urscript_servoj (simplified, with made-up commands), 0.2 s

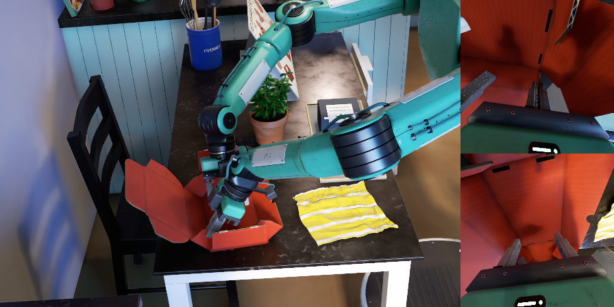R joints 83 -6 -109 51 114 -56 -50, 661 172 68, -7 38 -92, -99 -15 1, 73. L joints 93 40 -123 94 52 -49 85, 704 271 63, 52 7 -85, -15 99 0, 2. Torso joints 643. Base. Camera 560 1399 1043, 6 -83 -56, -100 -2 -8
right: servoj([1.4482, -0.0978, -1.8947, 0.8941, 1.9894, -0.9808, -0.8706])
right: rq_move(86)
left: servoj([1.6174, 0.7016, -2.1472, 1.6408, 0.9103, -0.8539, 1.4802])
left: rq_move(250)
set_torso([0.643])
set_base([0.000, 0.000, 0.0000])

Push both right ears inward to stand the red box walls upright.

right: servoj([1.5589, -0.0591, -1.9462, 0.9803, 1.9881, -1.0572, -0.8012])
right: rq_move(6)
left: servoj([1.6150, 0.7014, -2.1477, 1.6407, 0.8981, -0.8546, 1.4869])
left: rq_move(255)
set_base([0.000, 0.000, -0.0001])
